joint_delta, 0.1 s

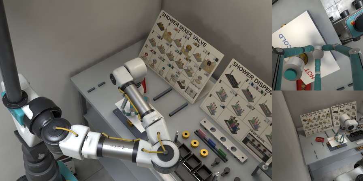R joints 101 59 -82 139 102 -97 -36, 424 -189 111, 0 0 -100, -45 89 0, 25, tips 0 -18 199, 17 10 199, -16 10 199. Torso joints 288. Camera -202 -833 1417, 43 44 -79, 75 -66 4

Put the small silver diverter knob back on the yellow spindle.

R499500499500499501500503t500499500i501501500m498501500
